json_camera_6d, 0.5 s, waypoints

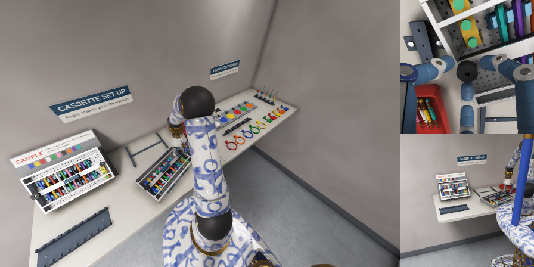R -125 113 837, 0 70 71, -100 6 -7, 37, tips 0 -27 146, 23 13 147, -23 13 146. Base. Camera 733, 0 -71 -71
{"arm": {"position": [-0.125, 0.113, 0.837], "rotation": [0.092, 0.707, -0.701, -0.996, 0.063, -0.067], "gripper": 0.037, "thumb": [0.000, -0.027, 0.146], "index": [0.023, 0.013, 0.147], "middle": [-0.023, 0.013, 0.146]}, "base": [0.000, 0.000, 0.000]}

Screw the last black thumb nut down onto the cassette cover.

{"arm": {"position": [-0.124, 0.114, 0.837], "rotation": [0.942, 0.240, -0.235, -0.336, 0.666, -0.666], "gripper": 0.028, "thumb": [0.000, -0.022, 0.146], "index": [0.019, 0.011, 0.147], "middle": [-0.019, 0.011, 0.146]}, "base": [0.000, 0.000, 0.000]}
